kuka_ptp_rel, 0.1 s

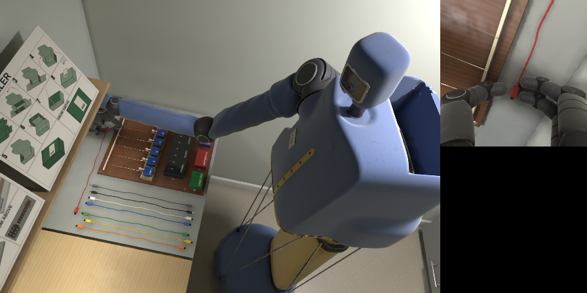R joints 34 8 11 58 8 -93 -33, 917 -461 19, -1 0 -100, 98 19 -1, 20, tips 0 -22 158, 15 20 160, -15 20 160. Torso joints 932. Base. Camera 493 590 1557, -9 -55 -83, -99 -2 12

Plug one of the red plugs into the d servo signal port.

PTP_REL {A1 0.09, A2 0.03, A3 0.07, A4 -0.37, A5 -0.06, A6 0.28, A7 -0.02}
GRIP(19.7)
